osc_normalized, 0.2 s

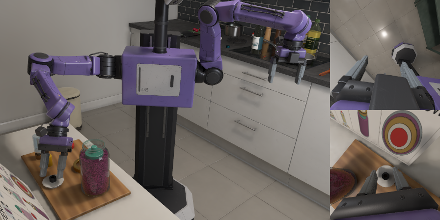R 630 -335 51, 52 -6 -85, -12 -99 0, 46. L 343 476 314, 0 0 -100, 0 -100 0, 94. Base. Camera 1463 -9 687, -91 3 -42, 1 100 6

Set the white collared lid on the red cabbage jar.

[0.000, 0.000, -0.030, 0.000, 0.000, 0.000, 0.03, 0.000, 0.000, 0.000, 0.000, 0.000, 0.000, -1.00, 0.000, 0.000, 0.000]
